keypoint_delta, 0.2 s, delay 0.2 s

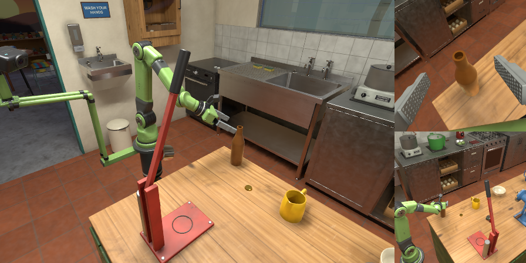R 143 468 863, 84 53 12, 14 0 -99, 104. Camera 690, 0 51 86, 100 -1 0

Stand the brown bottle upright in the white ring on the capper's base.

R551538508507500451493501549
